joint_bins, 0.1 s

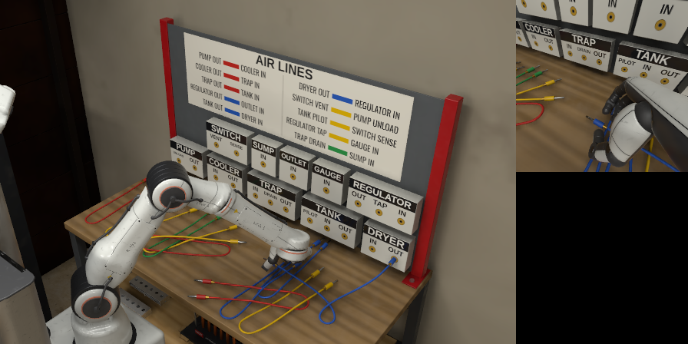R joints 35 31 103 -103 -59 122, 622 -152 37, -6 47 -88, 99 12 0, 23, tips 24 35 155, 24 97 157, 9 62 105, -14 57 94, -31 56 85. Torso joints 438. Base. Camera -509 -989 1251, 66 53 -53, 62 -78 0

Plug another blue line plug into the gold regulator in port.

126 131 127 129 131 127 31 128 134 128 128 124 128 128 128 128 128 128 128 128 128 128 128 128 128 128
